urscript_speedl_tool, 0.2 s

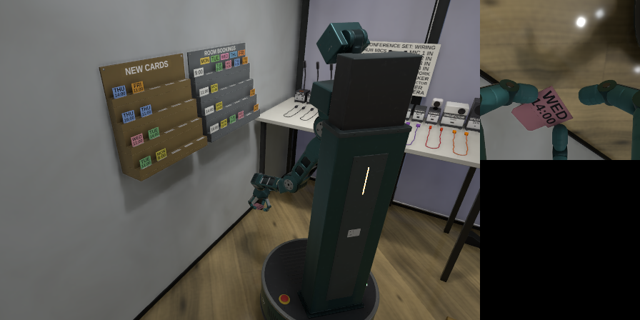R 116 1045 1385, 0 100 0, -37 0 -93, 51, tips 0 -35 141, 27 16 140, -30 17 141. Base. Camera 1367, 0 46 89, 100 1 0

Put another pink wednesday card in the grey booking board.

speedl(in_tool([0.001, -0.001, -0.088, 0.00, 0.00, 0.00]), a=5)
rq_move(193)
set_thumb([0.000, 0.000, 0.000])
set_index([0.000, 0.000, 0.000])
set_middle([0.003, -0.005, -0.003])
set_base([0.000, 0.000, 0.00])
